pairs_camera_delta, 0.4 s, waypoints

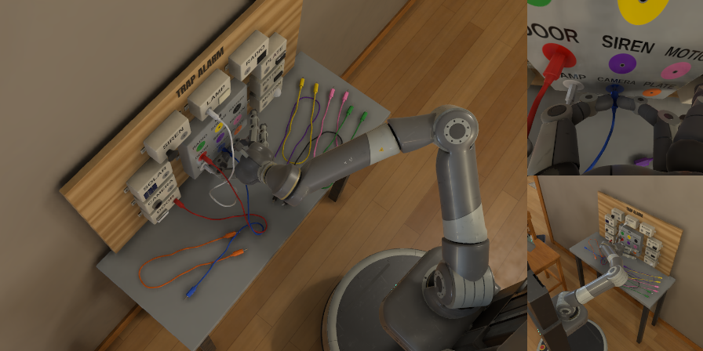R -101 -67 1534, -61 -32 72, 64 -74 21, 5, tips 0 -16 159, 30 126 156, 0 13 162, -30 125 157. Base. Camera 1490, 3 -38 -92

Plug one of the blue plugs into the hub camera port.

position x=+0 y=+0 z=+1 rotation rx=+0.1 ry=+0.0 rz=+0.0 grip=+5 thumb thumb_x=+0 thumb_y=-3 thumb_z=+0 index index_x=+0 index_y=+1 index_z=+0 middle middle_x=+0 middle_y=+3 middle_z=+0 ring ring_x=+0 ring_y=+1 ring_z=-1 | base forward=+0 left=+0 turn_left=+0.0
